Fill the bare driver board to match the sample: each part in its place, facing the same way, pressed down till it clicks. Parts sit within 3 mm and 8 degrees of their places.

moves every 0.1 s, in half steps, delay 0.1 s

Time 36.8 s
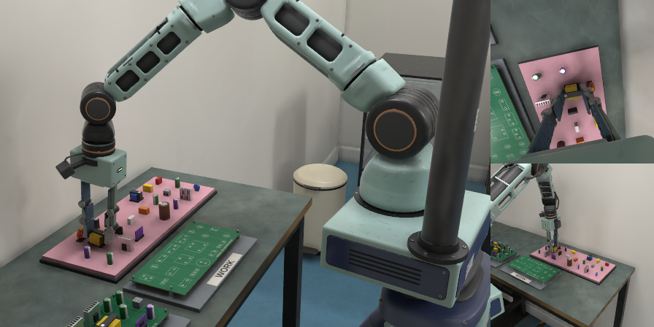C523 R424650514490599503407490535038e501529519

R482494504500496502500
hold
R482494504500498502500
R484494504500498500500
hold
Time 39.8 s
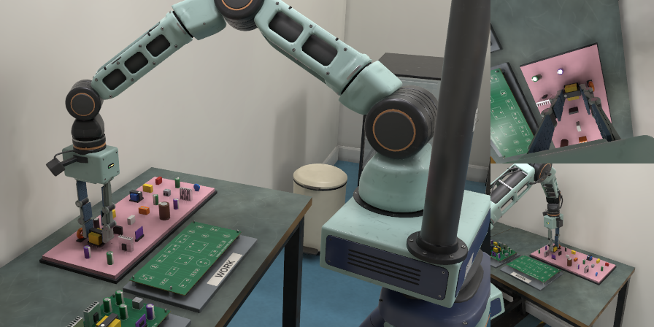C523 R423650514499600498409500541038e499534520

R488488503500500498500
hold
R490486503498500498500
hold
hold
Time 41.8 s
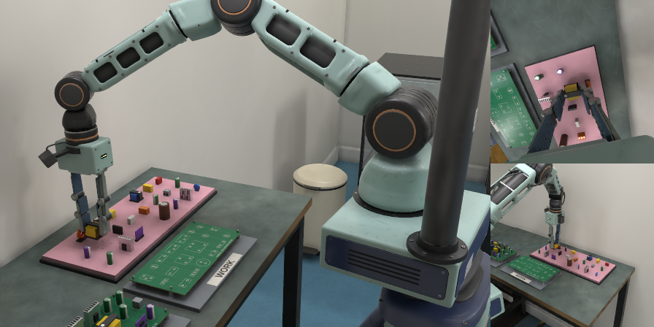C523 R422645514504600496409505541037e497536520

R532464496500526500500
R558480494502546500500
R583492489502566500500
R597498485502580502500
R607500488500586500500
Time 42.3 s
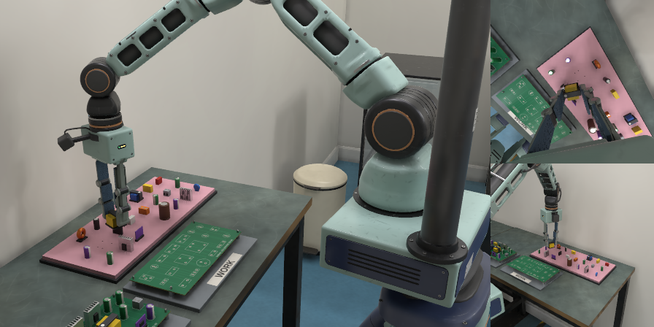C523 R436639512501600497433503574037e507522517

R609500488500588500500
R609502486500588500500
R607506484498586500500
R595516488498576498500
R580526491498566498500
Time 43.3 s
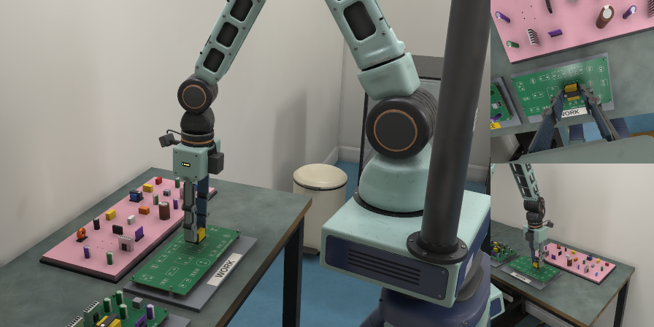C523 R475644508496600497536504593037e527501503

hold
R500500500
R502504500
R502508500
R502508500
R500508500
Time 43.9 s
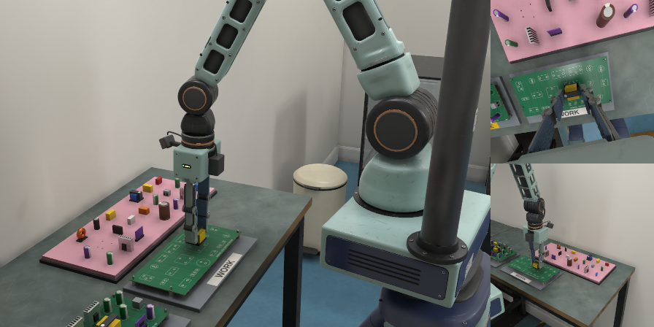C523 R476646508496600497536504593037e526501503

R500508500
R500508500
R502508500
R500506500
R500506500
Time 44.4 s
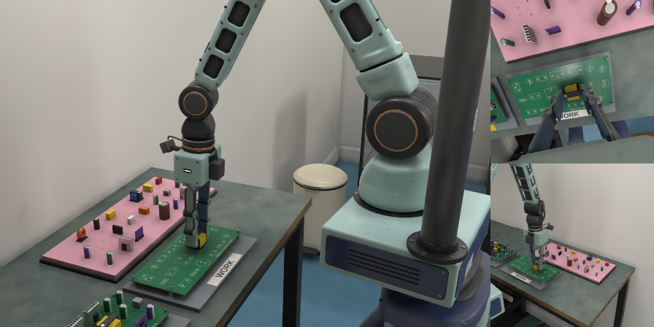C523 R476648508496600497536504593037e524503504

R500506500
R500506500
R500506500
R500506500500500500500
R500500500
hold
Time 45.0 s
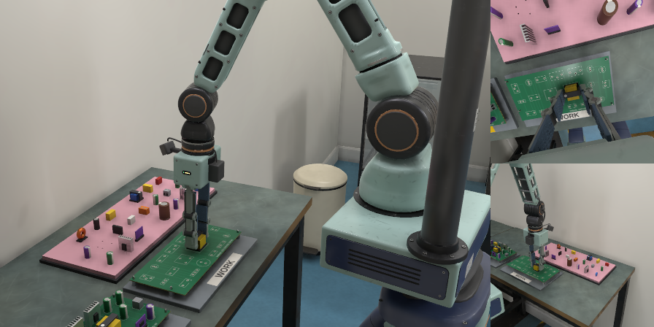C523 R476648508496600498536504593037e524503504

hold
hold
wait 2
R500500500500500500515
R500500500500500500510
hold
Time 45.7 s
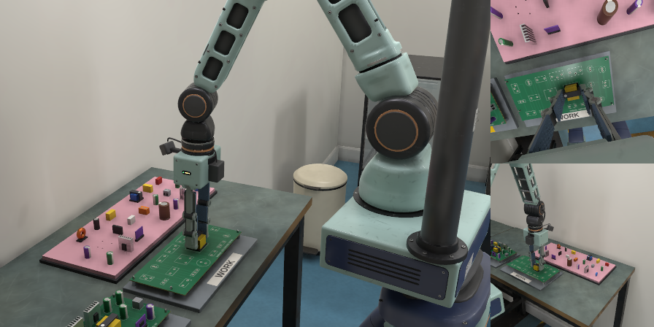C523 R476649508496600498536504593041e524503504

R500500500
hold
hold
R500492500
R500484500
R500474500
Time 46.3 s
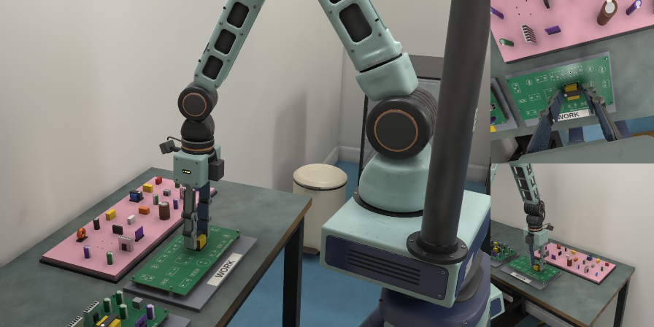C523 R476647508496600498536504593048e524503504

R498468502
R490474515
R477488533
R456498559500502498500
R441500583502502498492
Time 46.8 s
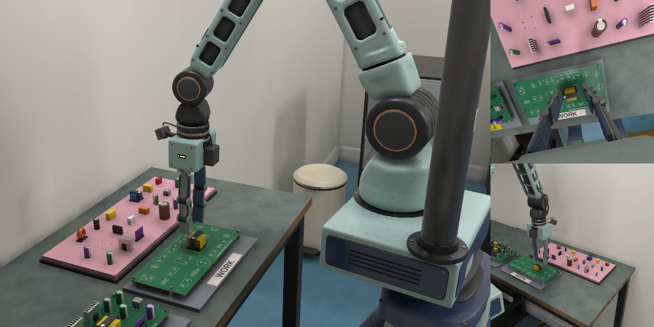C523 R470642515496600498537503593048e526502506

R430500598502502498500
R427500603
R423500605502502500500
R423500605504502500500
R425500605504502498500
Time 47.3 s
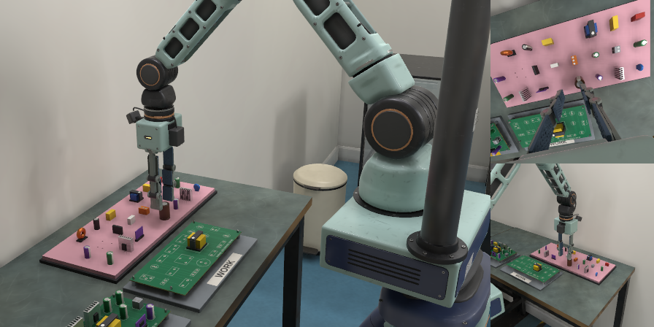C523 R452642540499600498538502592040e517512517

R427502603502502500500
R434510592502502500500
R446518574
R463518546504502502500
R483512524
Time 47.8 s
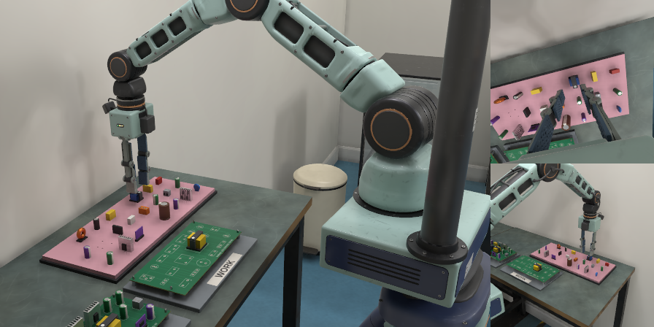C523 R435645564501600499540500592040e505532528

R493504509
hold
hold
hold
R498508500
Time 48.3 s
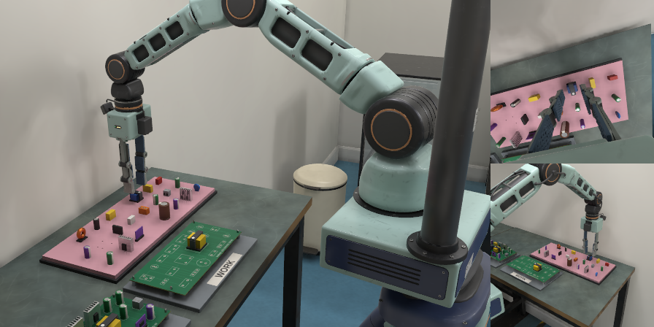C523 R434646566500600501540499592040e503536529

R498518500
R500526500
R500526500
R500520500
R498512500
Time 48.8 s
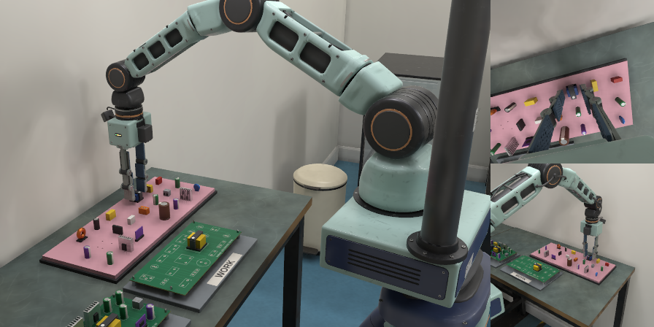C523 R434651566500600500540499592040e502538530

R500504500
hold
R500500500498500500460
R500500500
R500500500500500500500
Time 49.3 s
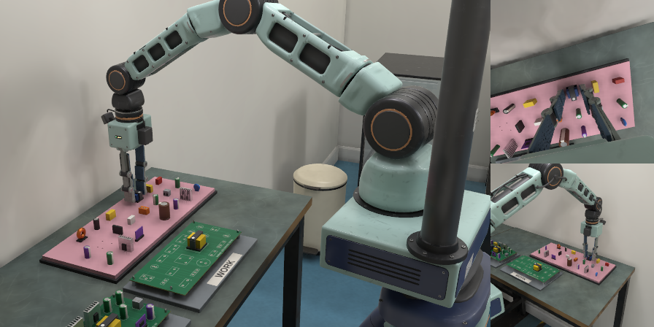C523 R433652566500600500540500592033e502539530

R500500500
hold
hold
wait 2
R500492500
R500484500
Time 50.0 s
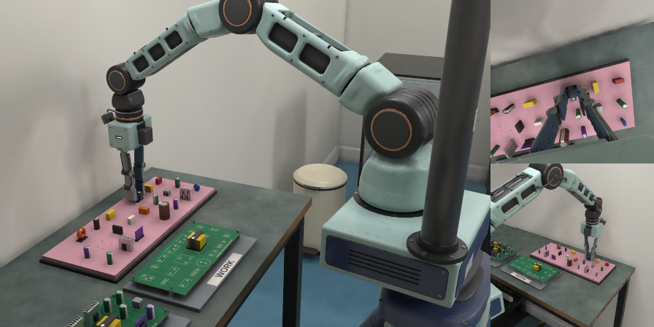C523 R433652566500600500540500592023e502539530

R503466494500504500500
R508450485500510500500
R520446460500524500500
R533456434500542500500
R546474408500556498500
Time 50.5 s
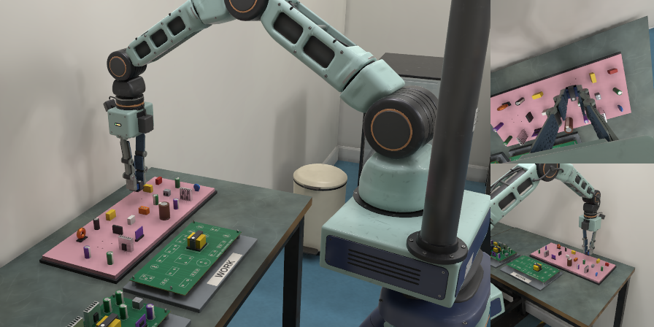C523 R436642562499600500549500587023e505530526

R555488393498568498500
R558498387498572498500
R558500387498572498500
R560500383498574498500
R560500385498574498500
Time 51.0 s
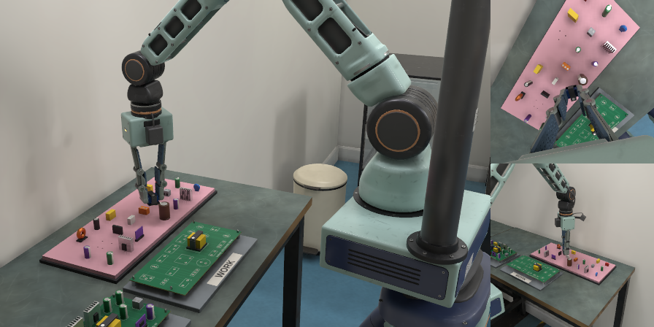C523 R452639530500600500593500536023e514509503

R558502387500572500500
R556502387500572500500
R549506400498564498500
R541512419498552498500
R526524447498534498500
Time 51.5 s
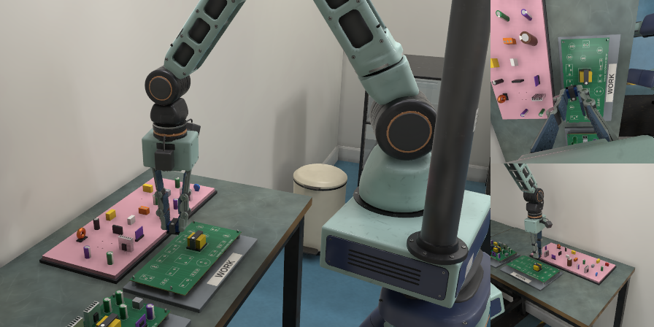C523 R467640501499600501596501472023e522501485

R515532470498520498500
R505526489
R502516498
R500506500
hold
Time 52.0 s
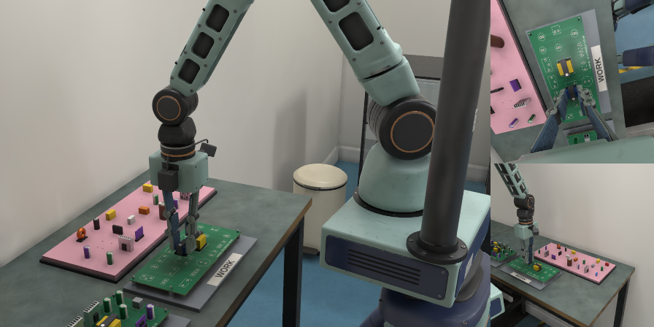C523 R470645495500600500591500460023e519503483

hold
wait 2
R500504504
R501508506
R500510504
R500510500
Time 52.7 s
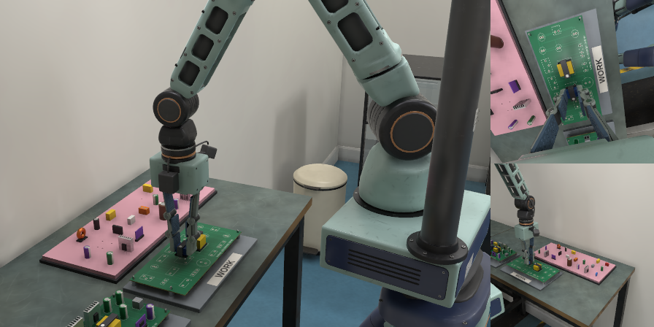C523 R470647496500600500592500460023e518504484

R500510500
R500508500
R500506500
R500506500
R500506500
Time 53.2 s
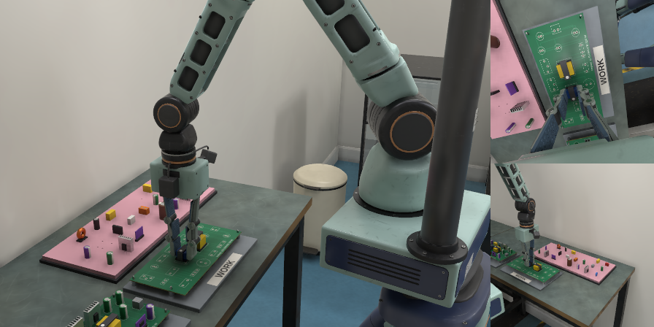C523 R470649496500600500592500460023e516505484

R500508500
R500510500
R500500500500500500500
hold
hold
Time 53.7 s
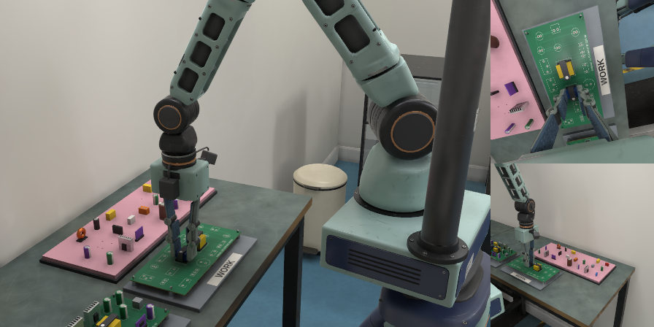C523 R470649496500600500592500460023e516505484

hold
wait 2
R500500500500500500515
R500500500500500500507
hold
hold
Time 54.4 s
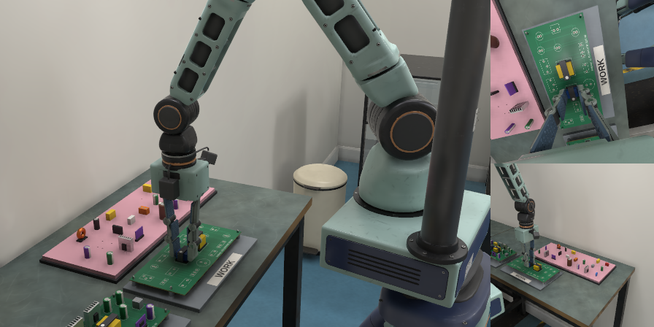C523 R470649496500600500592500460030e516505484

hold
hold
R500492500
R500482500
R500468500
R498462504
